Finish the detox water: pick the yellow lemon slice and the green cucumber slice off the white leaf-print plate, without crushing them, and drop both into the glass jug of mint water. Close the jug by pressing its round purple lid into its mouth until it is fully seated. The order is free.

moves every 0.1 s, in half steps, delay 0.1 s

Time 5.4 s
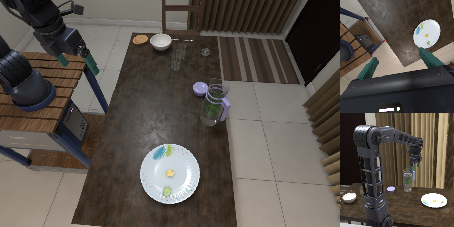C556 R432600360510599504591492460110e319508412

hold
R507510496501506499500
R517528491503516494500
R535556481507530487500
R549582472508544480500
R565604462510556476500
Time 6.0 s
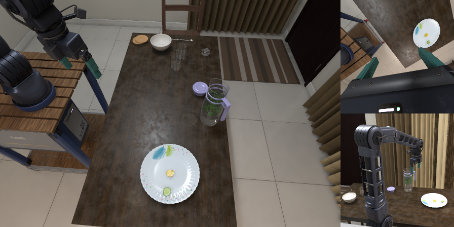C556 R435605358514599505587490451110e323508410

R573616457510564473500
R579620454510568473500
R581622451510570473460
R583620446510568473460
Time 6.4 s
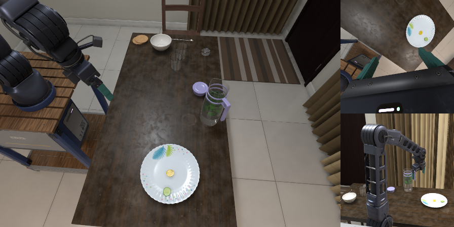C556 R447623352529596503564483425100e335509404

R584620445510568473460
R584618442508568474500
R585616441508568474500
R587614439505568474500
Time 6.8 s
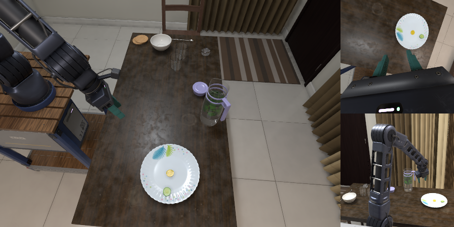C556 R462644342543590493524481405049e352513395

R588612438505568474500
R590610436504568476500
R591606435504566476500
R592604434504566476500
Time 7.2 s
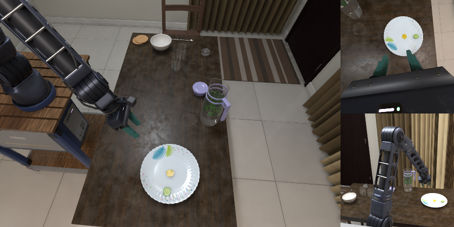C556 R476662332549585479486484402049e373520387

R592602431504566476500
R594600429503566477500
R594600429501564476500
R590604431500564477500e640600491
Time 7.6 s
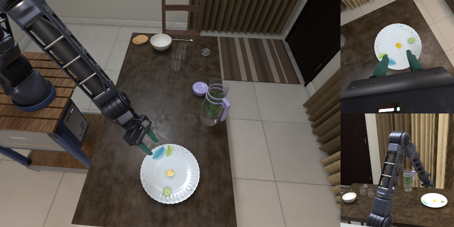C556 R488676322549580465455489411049e395533382

R581608434498562476500e634608491
R564612448500560477500
R540610464498554479500
R520598480498540484500
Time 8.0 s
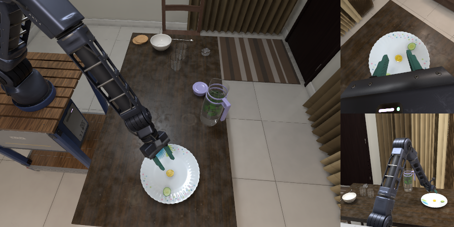C556 R500693312544574449427496431049e414549380

R504580493498524490500
R497554500
R496530501500504497500
hold
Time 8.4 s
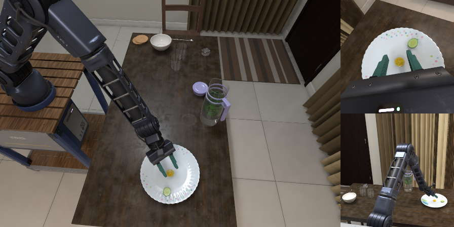C556 R501706311540572443418500442049e420557377

hold
hold
R500502500
R500512503
R500524503
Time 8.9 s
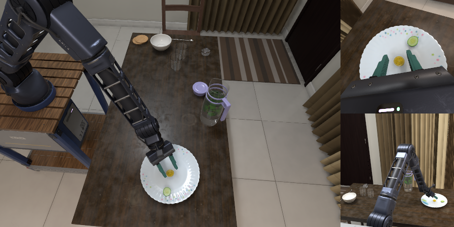C556 R501706311540572443418500443049e421558376

R500536503499502501500
R500540503
R501538504
R500532503
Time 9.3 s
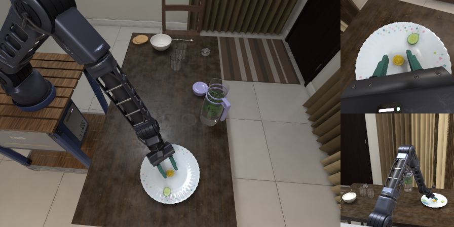C556 R501712311539571442418500443049e424561375

R501522501
hold
hold
R500500500500500500497
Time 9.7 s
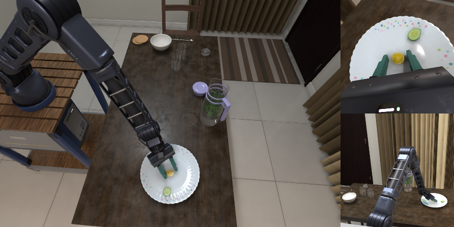C556 R501715311539571442418499443049e425563374

R500500500500500500496
hold
hold
R500500500500500500497
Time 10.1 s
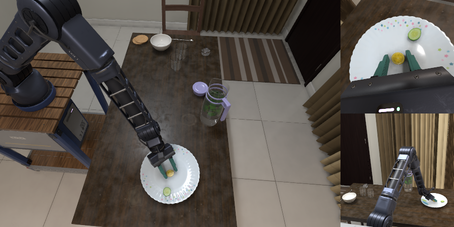C556 R501715311539571442418499443045e425564374

hold
R500498500500500500497
hold
R500498500500500500497
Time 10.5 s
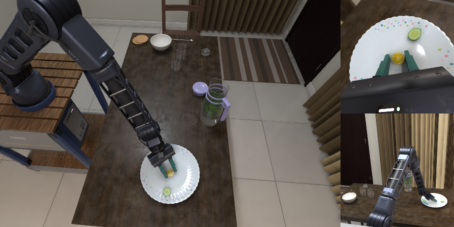C556 R502715311539571442418499443039e425563374

hold
R500500500500500500497
hold
hold
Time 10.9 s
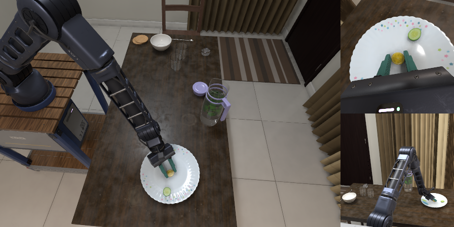C556 R502715311539571442418499443034e425563374

hold
R501480504500500500497
R507458510500500500496e488472530
R517426525500498500508e481454557
R530402541
R539388557500498500500
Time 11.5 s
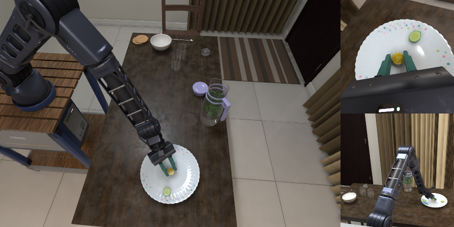C556 R503709313540571442418500443033e422558380

R548380569500496500508
R553380574499494499500
R556382577499492499500
R558384581499490499500
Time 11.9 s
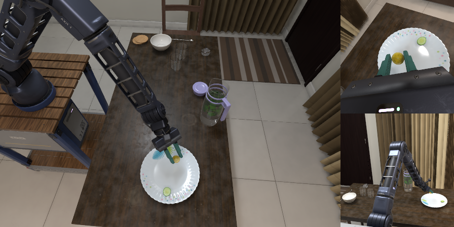C556 R512688325542571443420500440033e417548395

R559388583499490499500
R562390585499488499500
R565392588499486499500
R565392588499484499500
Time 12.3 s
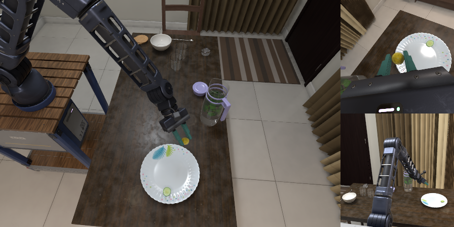C556 R520672337545570445423500436033e410541400

R566396592500482497500
R568398594499480496500
R569402595499478496500
R571404599497478497500
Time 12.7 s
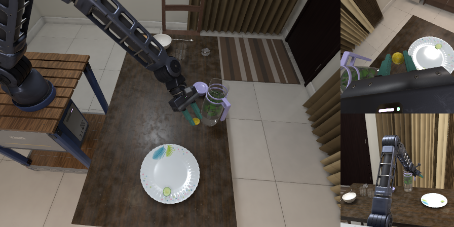C556 R532654353552569450431500428033e404536401

R574410599497478497500
R576416605497480497500
R578426609499480496500
R577448608499482496500
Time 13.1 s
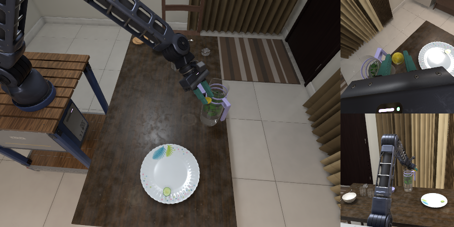C556 R542642367558568454438500421033e403535402

R572474601500484497500
R559512583499486499500
R545544560499490499500
R527560538499492499500
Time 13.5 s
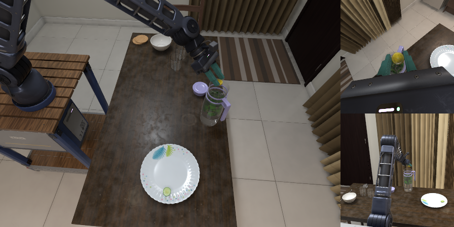C556 R554639383562567460446500416033e408539405

R514554522
R504538507
hold
hold
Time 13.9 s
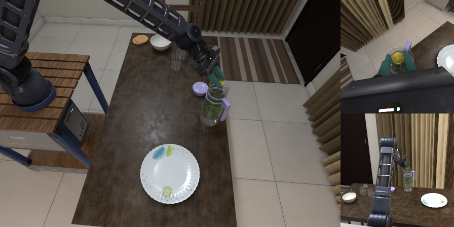C556 R556647386564566461447500415033e412542407

hold
hold
R500500500500500500515
hold
hold
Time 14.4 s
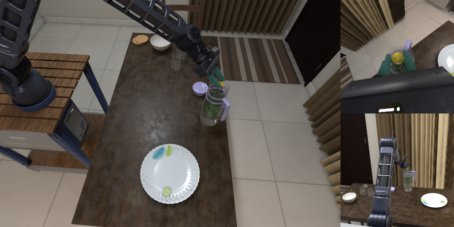C556 R556647386564566461447500415033e412542407

hold
hold
hold
R499496499
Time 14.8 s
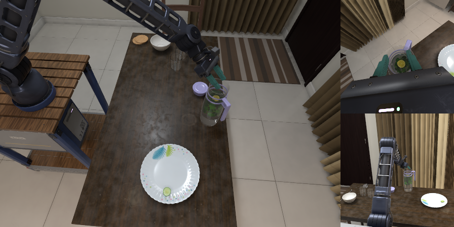C556 R556647386564566461447500415048e412542407

R497482494
R491466483
R477460461500504500500
R461466434501506501500
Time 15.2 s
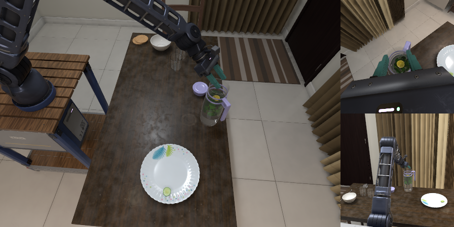C556 R555643384564566460447500415048e410540406

R443488406500510503500
R432510384500512503500
R426532378499514504500
R423546372499516504503
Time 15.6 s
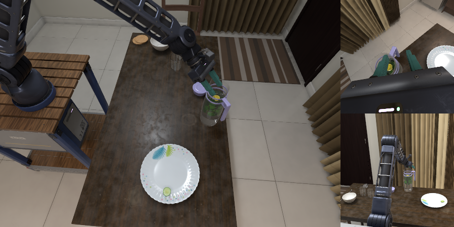C556 R545643368560567457442499418048e404536401

R423558375499518504500
R425562377499518504500
R426566378499520504500
R428570379499520504500
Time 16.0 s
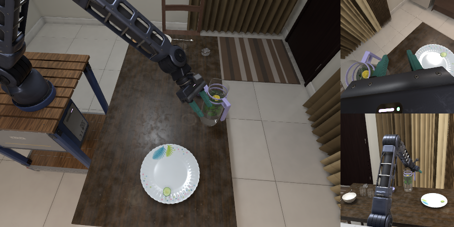C556 R532654346553568450434497425051e404536398

R428576382497520506500
R429578384497522506500
R429582386499522507500
R429582386499522504500
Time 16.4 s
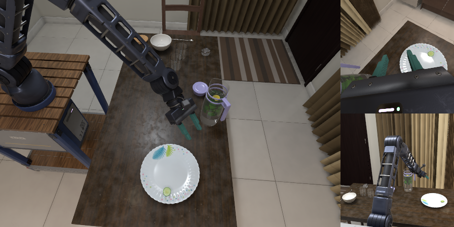C556 R522664330546569444427495432051e408540395

R430588388499520504500e542540480
R432590389499520504500e545544480
R433594393499518504500
R436596396499518504500
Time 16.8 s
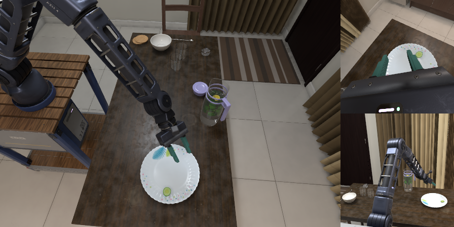C556 R511678312538570439420493441051e414546391

R438600400499516504500
R442604407499516504500
R449602420500512503500
R459596436500510503500
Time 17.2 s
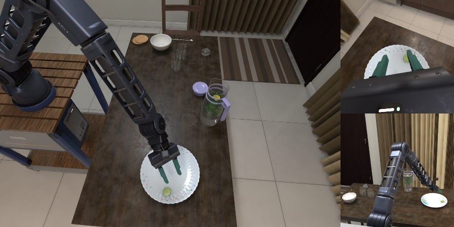C556 R501697296531570436415491448051e422556385

R473580457
R484564473499504501500
R493540487
hold
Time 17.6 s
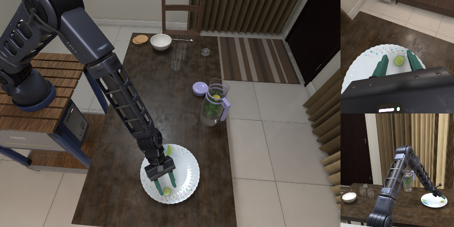C556 R498707291529570435414490450051e426563379

R499506499
hold
hold
R499508501
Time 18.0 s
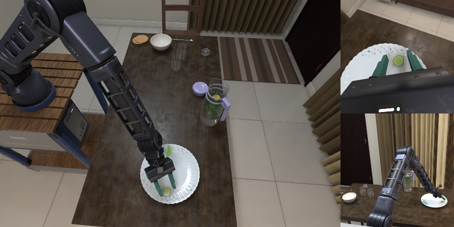C556 R498707291529570435414490451051e427564378

R499518501
R500530500
R500536500501500499500
R500534500
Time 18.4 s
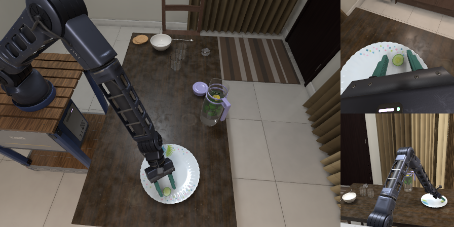C556 R498711291529570435414490451051e428566377

R500528500
R500518500
hold
hold
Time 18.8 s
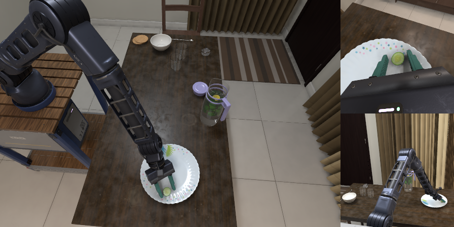C556 R498715291529570435414491451051e429568374

R500500500500500500497
hold
hold
hold
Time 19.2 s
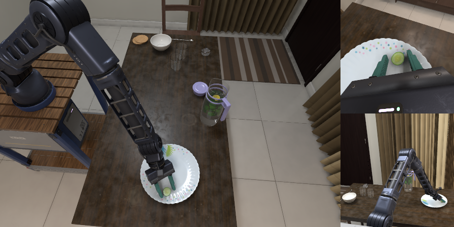C556 R498715291529570435414490451051e429568374

R500500500500500500496
R500500500500500500497
hold
R501500501500500500497
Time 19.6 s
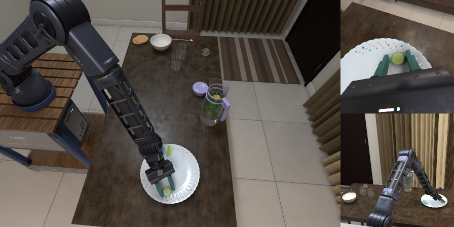C556 R498715291529570435414490451045e429568374

hold
R500498500500500500497
hold
R500498500500500500497
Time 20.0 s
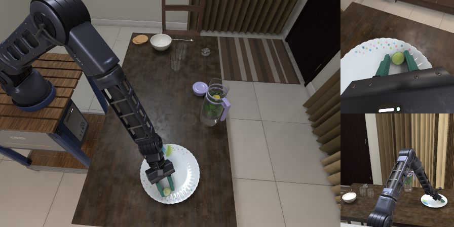C556 R498715291529570435414490451039e429568375

R500500500
R500500500500500500497
hold
hold
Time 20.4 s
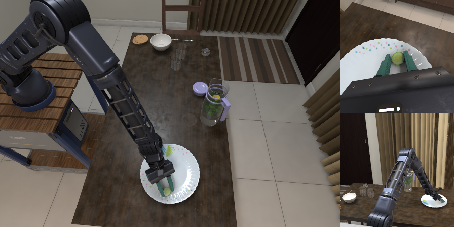C556 R498715291529570435414490451035e429568375

hold
hold
R500482503
R504460507500498500500
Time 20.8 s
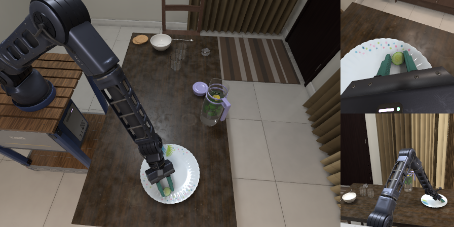C556 R498714291529570435414490451035e429568375

R513426521500496500500
R522404535501494499500e470438554
R532388553500492497500e463430567
R541386567500490497500e460430570
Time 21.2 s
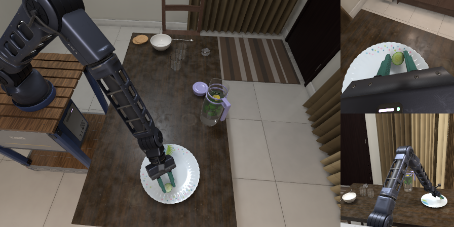C556 R501699297532570436415491448035e424560382

R548388577500488497500e457434564
R554392586500486497500e456436557
R556396591501484496500e454440550
R557400594501484496500
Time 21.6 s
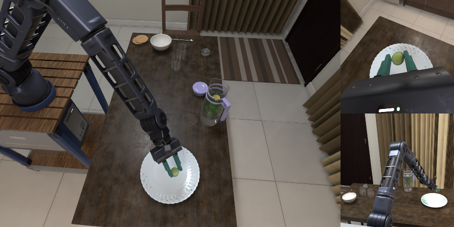C556 R510682310538570439419493441035e418550391

R561406598501482496500
R561408601501482496500
R564412604501482496500
R564414604501482496500
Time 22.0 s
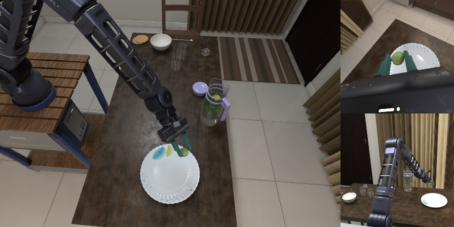C556 R518669324545569443425495435035e410542396

R565418605501480496500
R567422609501480496500
R568424611501480496500
R570428612501482496500
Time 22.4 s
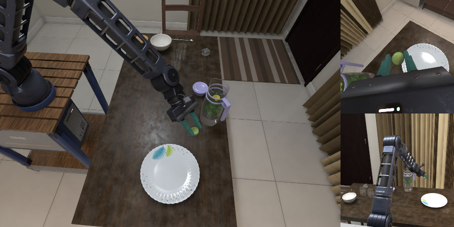C556 R529657341552568449432497427035e405537399

R568432614501482496500
R570436615501482496500
R570440618500484497500
R572446621501484496500
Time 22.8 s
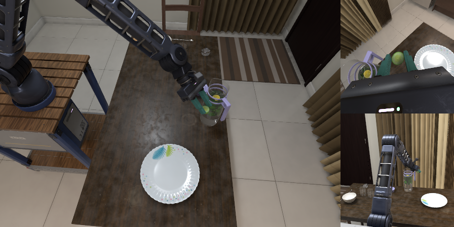C556 R540646359558568454439498421035e403536401

R572458621500486497500
R571470619501488496500
R564494607500490497500
R552516590501492499500
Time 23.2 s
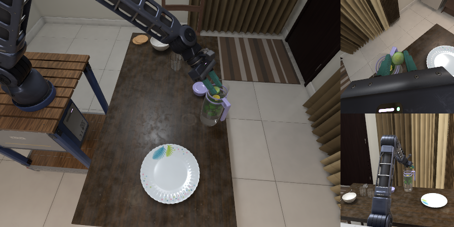C556 R552641379562567459445500416035e407538404

R536534560501494499500
R522538535
R510530515
R504516507
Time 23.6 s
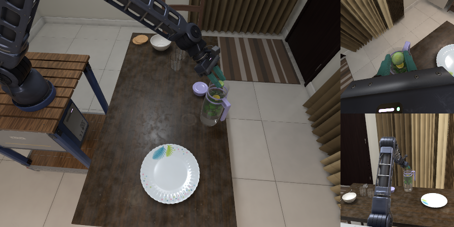C556 R556646386563567460447500415035e412542407

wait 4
R500500500500500500515
hold
hold
hold
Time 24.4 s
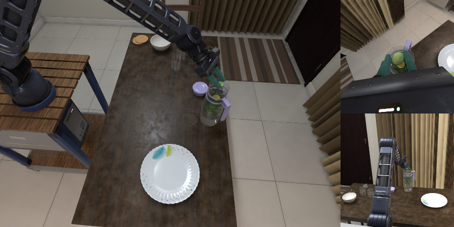C556 R556647385563566460447500415035e412542408

hold
hold
hold
hold
R497492509
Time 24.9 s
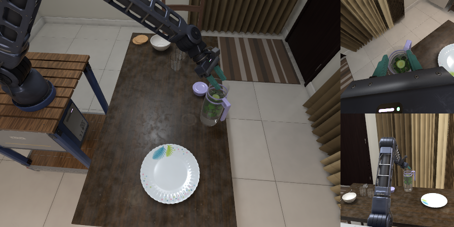C556 R556647385563566460447500415050e412542408

R496480521
R492468548500498500540
R487464579500496500540
R483474606499494501540
